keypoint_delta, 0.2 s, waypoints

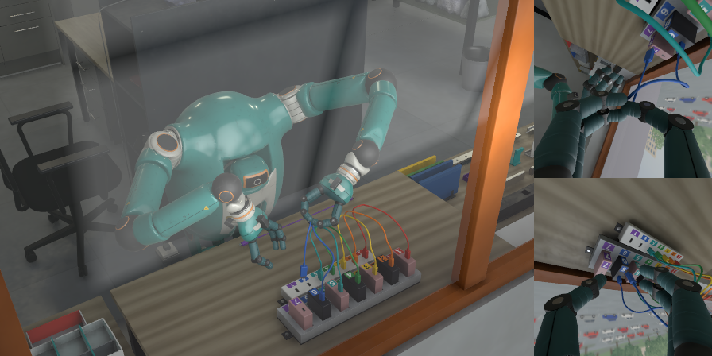R -23 1032 1199, 44 90 2, 40 -21 89, 46, tips 0 -32 146, 12 31 147, -12 31 147. L 69 972 1246, -66 54 -52, 73 29 -62, 0, tips 0 7 129, 12 -3 130, -12 -2 130. Base. Camera 1233, -2 55 83, 100 4 0

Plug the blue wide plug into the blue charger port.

R515510494506498497498499511t500500500i500500500m500500500 L500500500t500488492i500510494m500508494 B500500500
